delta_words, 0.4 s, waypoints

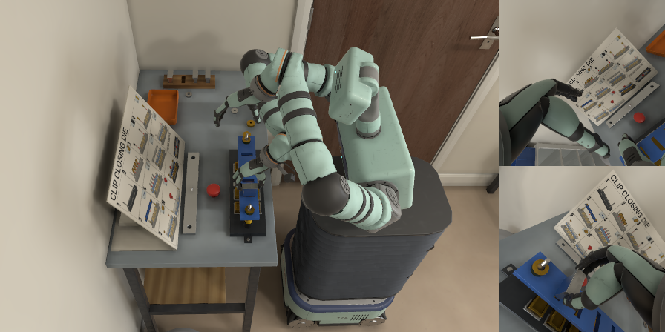R 53 1047 742, 0 100 0, -100 0 -4, 41, tips 12 10 104, 20 63 105, 5 64 105. L 14 804 769, 0 100 0, 100 0 4, 81, tips 13 10 103, 18 -89 104, 3 -90 105. Base. Camera 1195, 4 79 61, 100 -5 0

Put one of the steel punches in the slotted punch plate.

R left 2 down 6 away 4 tipaway 1 cw 1 close 14t501521496i499489498m500490497 L right 0 tipaway 0 B500500500
